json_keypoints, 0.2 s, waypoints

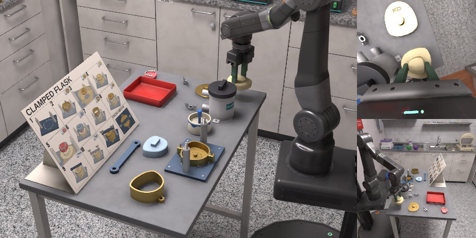R 358 -237 96, 0 0 -100, -49 -87 0, 45. Camera 141 1516 1063, 21 -81 -55, -97 -25 -1
{"arm": {"points": [357.7, -237.2, 216.4, 373.9, -208.8, 96.5, 342.0, -265.1, 96.3]}}

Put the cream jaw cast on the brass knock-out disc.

{"arm": {"points": [366.1, -214.3, 294.7, 374.1, -187.8, 174.8, 358.3, -240.2, 174.6]}}
